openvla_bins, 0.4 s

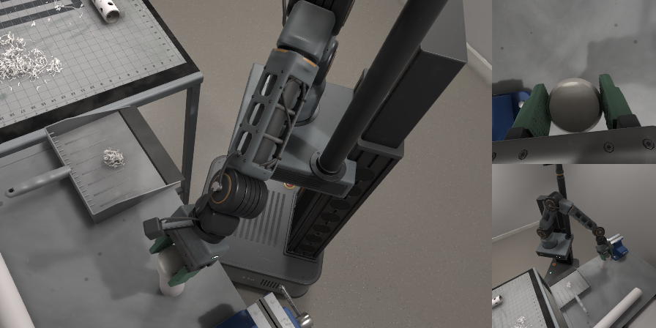R -130 170 774, -62 66 42, -55 -75 36, 56. Camera 906, 15 -51 -84

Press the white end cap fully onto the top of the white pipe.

130 124 122 128 128 128 124
